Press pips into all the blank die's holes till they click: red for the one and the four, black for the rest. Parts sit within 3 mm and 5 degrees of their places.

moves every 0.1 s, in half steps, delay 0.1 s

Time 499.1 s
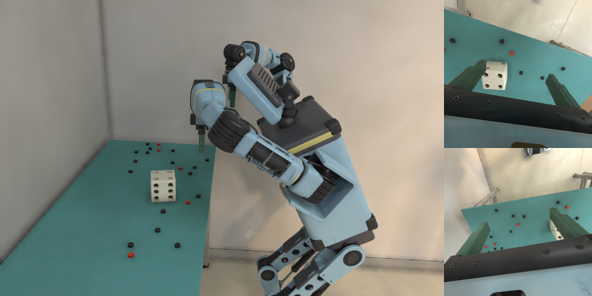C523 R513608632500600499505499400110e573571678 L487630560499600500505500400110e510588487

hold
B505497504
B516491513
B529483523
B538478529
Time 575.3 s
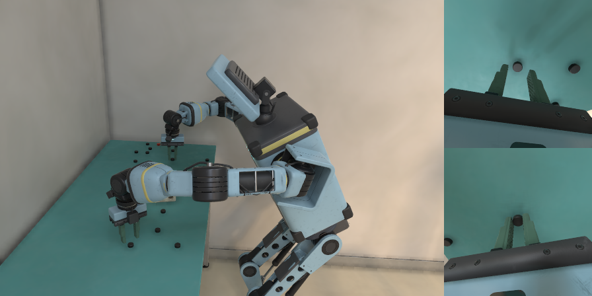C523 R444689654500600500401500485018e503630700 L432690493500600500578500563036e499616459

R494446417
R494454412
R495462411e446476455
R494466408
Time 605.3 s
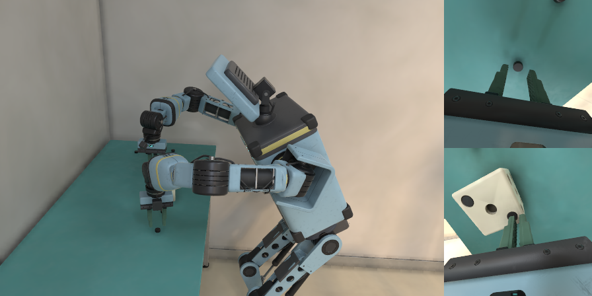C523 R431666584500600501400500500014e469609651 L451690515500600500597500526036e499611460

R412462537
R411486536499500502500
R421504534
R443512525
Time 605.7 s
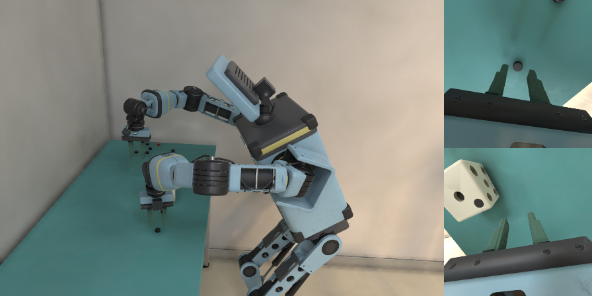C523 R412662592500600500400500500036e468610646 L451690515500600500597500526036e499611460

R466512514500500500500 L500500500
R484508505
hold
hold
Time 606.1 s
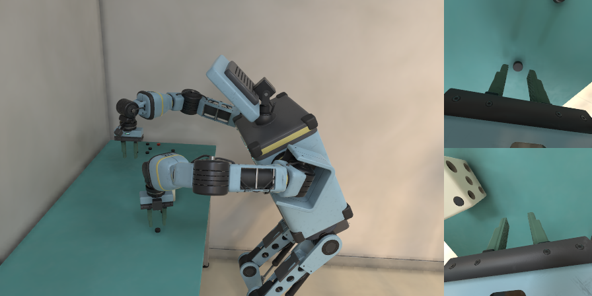C523 R408664594500600500400500500036e467612644 L451690515500600500597500526036e499611460

hold
L500516500
L500530500
L500528500
L500518500
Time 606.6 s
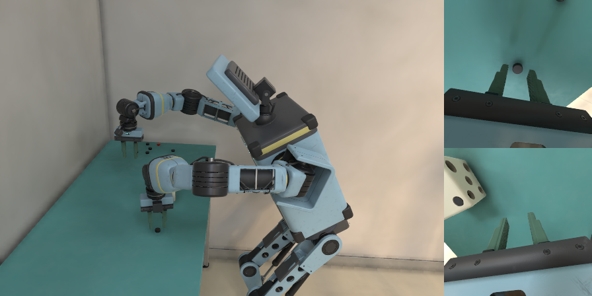C523 R408664595500600500400500500036e467611644 L451694515500600500597500526036e498614460

L500510500
hold
hold
L500500500500500500474
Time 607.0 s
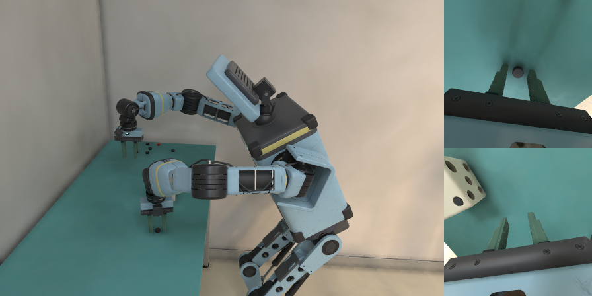C523 R408664595500600500400500500036e467611644 L451696515500600500597500526036e498614460

hold
hold
hold
R501498503 L500496500
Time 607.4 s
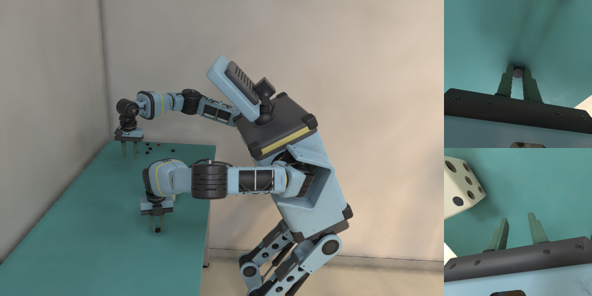C523 R408664595500600500400500500036e467611644 L451696515500600500597500526018e498614460

R501492516 L500484500e504484500
R499486533 L500466504
R501484565 L497444528
R502486590 L494428553
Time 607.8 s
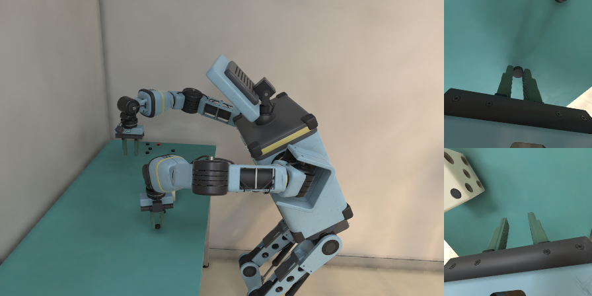C523 R408662602500600500400500500036e469611650 L451688517500600500597500526018e499610462

R501498597 L494428571500500500500
R499514587 L493438581
R499518560 L492450588e478470572
R499514533 L492456592e478476576
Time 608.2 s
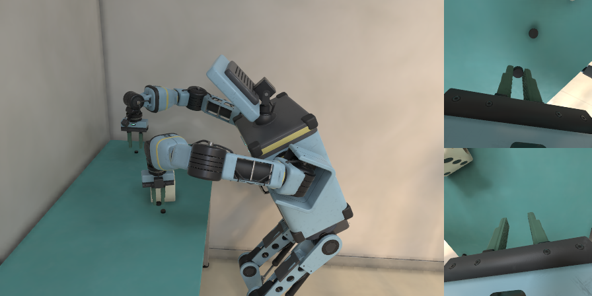C523 R408663621500600500400500500036e473612662 L449674535500600500597500526018e494603474

R499508515 L493464595e479486579
Re504494502 L492474597
L491480598
L492486601
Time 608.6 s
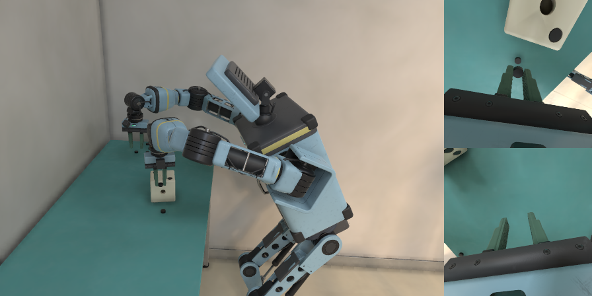C523 R408664623500600500400500500036e473612663 L448668556500600500597500526018e490602493

L493496595
L494504584
L495506560
L496506536
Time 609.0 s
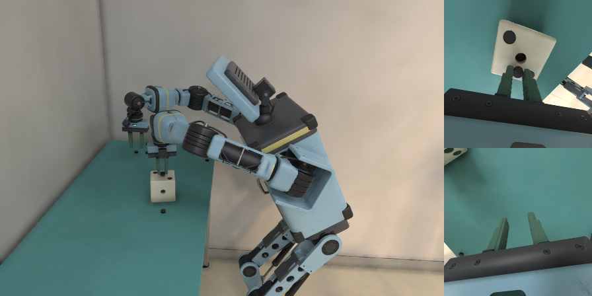C523 R408664623500600500400500500036e473612663 L446668574501600500597500526018e488605510

L499504515
hold
L500500500
hold
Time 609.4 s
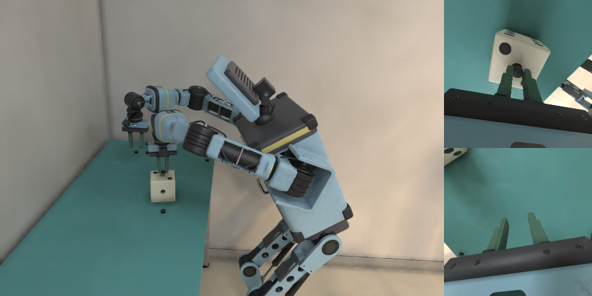C523 R408664623500600500400500500036e473612663 L446668576500600500597500526018e488605512

hold
L498506499
L496510498
L496514498501492498500
L498516499501484498500
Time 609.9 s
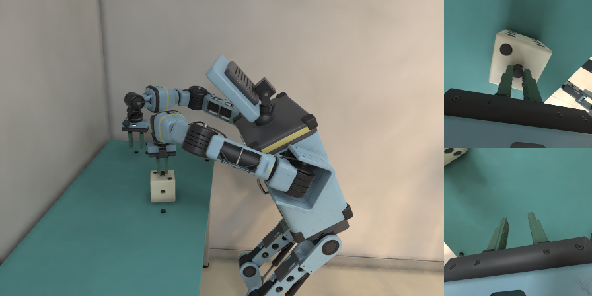C523 R408664623500600500400500500036e473612663 L446670576501600500596499529018e488607512

L500512500500474500500
L500506500499470502500
L500504500500480500500
L500500500
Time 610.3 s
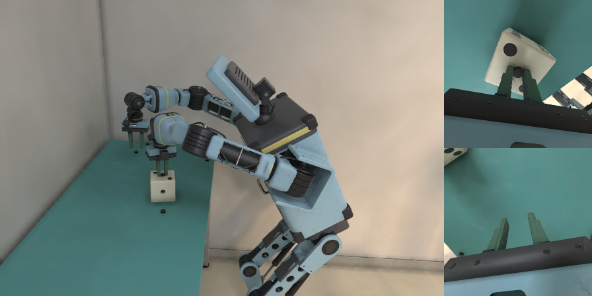C523 R408664623500600500400500500036e473612663 L446672576500600501589499545018e488607512

hold
hold
L500500500500500500510
L500500500500500500507
hold
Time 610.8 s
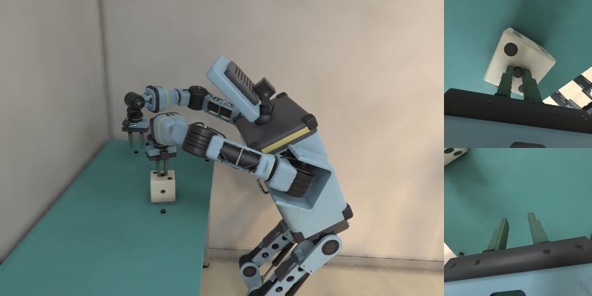C523 R408664623500600500400500500036e473612663 L446672576501600501589499545028e488607512

hold
L500496500
L500490500
L500490500500500500483
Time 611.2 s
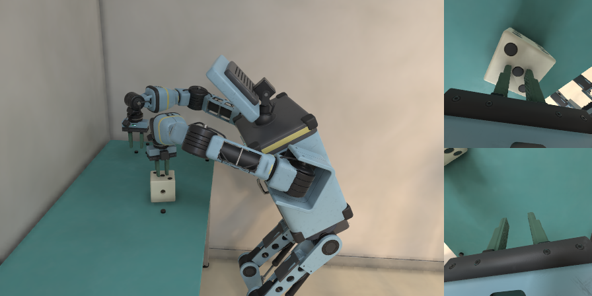C523 R408664623500600500400500500036e473612663 L446671576501600501589499545025e488606512

L500498500
L500508500
L500516500
L500520500
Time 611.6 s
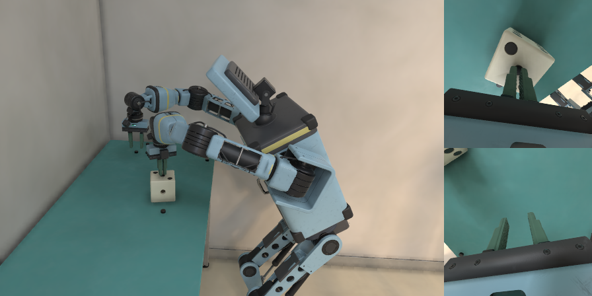C523 R408664623500600500400500500036e473612663 L446672576501600501589499545007e487607512

L500524500
L500528500e498506504
hold
R497502501
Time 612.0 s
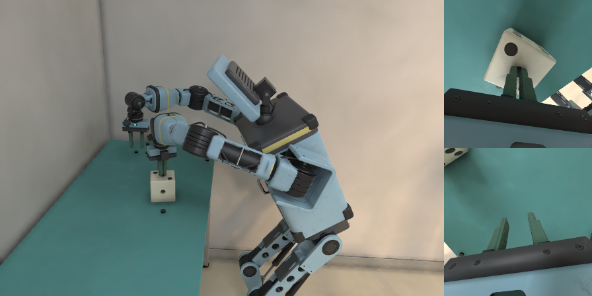C523 R408664623500600500400500500036e473612663 L446672576500600501589500546007e488606512

hold
hold
R503498495496506503540 L500510500
R511498487493510505540 L501492494
